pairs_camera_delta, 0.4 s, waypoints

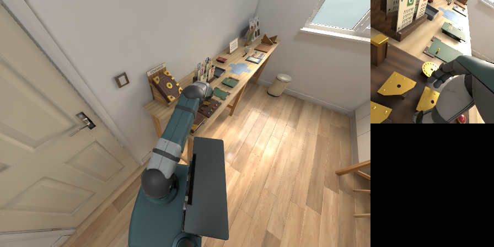R 173 -193 1068, -22 47 85, 69 -55 48, 59, tips 15 9 125, 24 84 125, 6 84 125. Base. Head -82 52. Camera 774, 0 -62 -79

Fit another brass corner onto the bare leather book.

position x=+1 y=+11 z=+12 rotation rx=+0.0 ry=-0.1 rz=+0.0 grip=+1 thumb thumb_x=+0 thumb_y=+0 thumb_z=+0 index index_x=+0 index_y=+0 index_z=+0 middle middle_x=+0 middle_y=-1 middle_z=+0 | base forward=+0 left=+0 turn_left=+0.0 | head pan=+0.1 tilt=-0.1
